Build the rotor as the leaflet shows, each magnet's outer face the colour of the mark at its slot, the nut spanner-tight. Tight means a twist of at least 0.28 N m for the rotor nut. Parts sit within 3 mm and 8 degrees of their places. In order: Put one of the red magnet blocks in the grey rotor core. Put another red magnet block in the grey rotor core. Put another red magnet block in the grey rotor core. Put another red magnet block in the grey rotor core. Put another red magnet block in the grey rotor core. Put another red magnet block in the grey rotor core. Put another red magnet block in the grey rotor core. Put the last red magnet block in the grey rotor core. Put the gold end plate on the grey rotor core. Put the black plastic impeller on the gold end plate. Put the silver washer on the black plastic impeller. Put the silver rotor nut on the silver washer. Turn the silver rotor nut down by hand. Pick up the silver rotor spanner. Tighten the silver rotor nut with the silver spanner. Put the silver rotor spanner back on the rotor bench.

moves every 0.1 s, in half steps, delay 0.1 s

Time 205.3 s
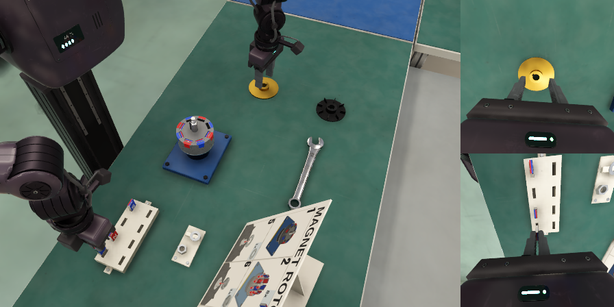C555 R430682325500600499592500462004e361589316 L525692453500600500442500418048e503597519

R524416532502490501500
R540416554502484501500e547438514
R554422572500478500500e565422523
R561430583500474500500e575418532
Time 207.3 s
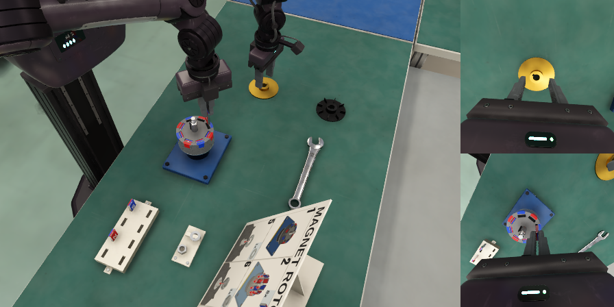C555 R487666398500600500592500539004e429569356 L525692453500600500442500418048e503597519

hold
hold
hold
hold
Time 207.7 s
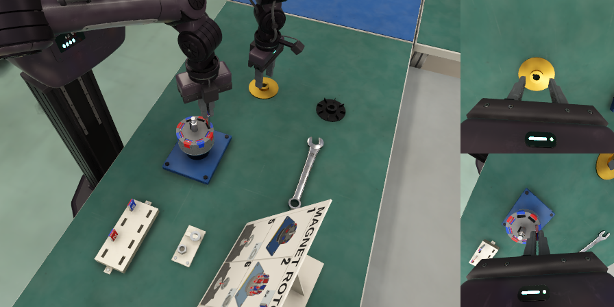C555 R487666398500600500592500538004e429569356 L525692453500600500442500418048e503597519

hold
R494498498
R494498498
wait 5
R496504499
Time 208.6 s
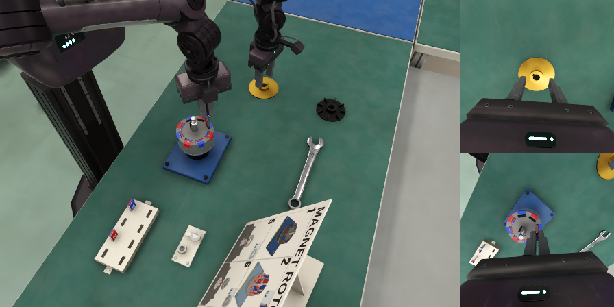C555 R486666398500600500592500538004e429569356 L525693453500600500442500418048e503597519

R497510498
R497512498
R497510500
hold
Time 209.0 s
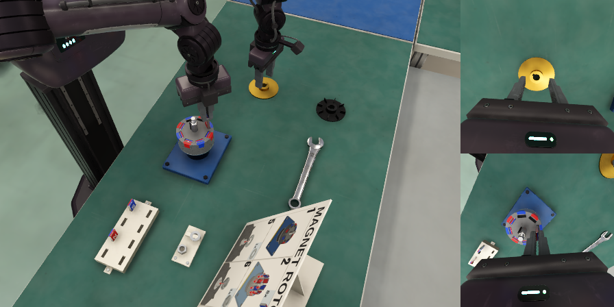C555 R486668397500600500592500538004e429570356 L525692453500600500442500418048e503597519

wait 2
R497502500
R499500502
hold
R498500503
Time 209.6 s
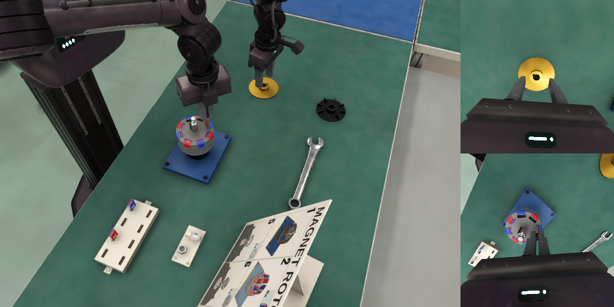C555 R486668398500600500592500538004e430570356 L525693453500600500442500418048e503597519

R496500502
R496502499
hold
hold
